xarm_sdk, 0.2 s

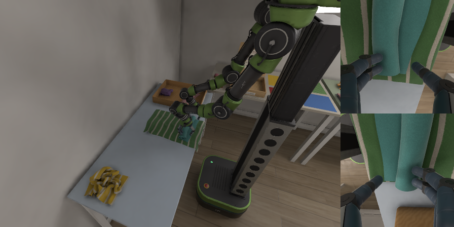R 384 -90 849, -12 0 -99, 99 0 -12, 51, tips 0 -34 145, 12 34 147, -12 34 147. L 397 96 848, -6 -1 -100, -100 -2 6, 51, tips 0 34 145, 12 -34 146, -12 -34 147. Base. Camera 212 902 1760, 27 -70 -66, -93 -36 0
right.set_servo_cartesian([383.9, -89.7, 848.7, -173.4, -0.2, 89.9])
right.set_gripper_position(345)
right.move_thumb(0.0, -34.5, 145.5)
right.move_index(11.5, 34.1, 147.1)
right.move_middle(-11.5, 33.5, 146.6)
left.set_servo_cartesian([397.4, 96.2, 848.0, 176.7, -0.3, -89.1])
left.set_gripper_position(344)
left.move_thumb(0.0, 34.3, 145.3)
left.move_index(11.5, -33.6, 146.2)
left.move_middle(-11.5, -33.9, 146.9)
base.move(0.0, 0.0, 0.0)

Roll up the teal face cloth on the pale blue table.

right.set_servo_cartesian([385.5, -89.4, 849.2, -172.8, 0.0, 89.9])
right.set_gripper_position(276)
right.move_thumb(0.0, -29.5, 145.5)
right.move_index(11.5, 28.1, 146.1)
right.move_middle(-11.5, 28.5, 146.6)
left.set_servo_cartesian([398.7, 95.6, 848.6, 173.5, -0.1, -90.1])
left.set_gripper_position(277)
left.move_thumb(0.0, 29.3, 145.3)
left.move_index(11.5, -28.6, 146.2)
left.move_middle(-11.5, -28.9, 145.9)
